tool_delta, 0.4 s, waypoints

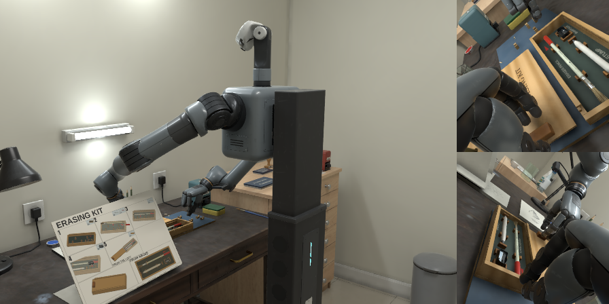R -173 631 1892, -29 93 -21, -76 -36 -55, 0, tips 15 38 123, 24 48 124, 6 44 69, -13 41 61. L -402 643 1772, 0 100 -1, -62 -1 -78, 29, tips 17 -24 124, 26 -70 125, 6 -70 125, -13 -40 67. Base. Camera 696, 0 19 98, 100 0 0

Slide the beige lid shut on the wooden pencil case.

R499500500t500503499i500502500m500500500r500500500 L500500502500500500501t500501500i500499500m500500500r500500501 B500500500
